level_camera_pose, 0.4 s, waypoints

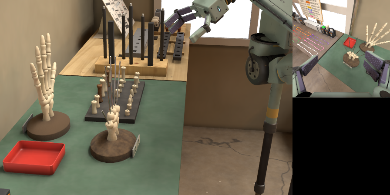R 94 311 1150, -73 59 -35, -43 0 90, 120. Base. Camera 1491, 0 40 92, 100 -1 0
R523578537427559465457500590120 B500500500

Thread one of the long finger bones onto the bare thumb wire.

R523578538427559465457500590120 B539507393
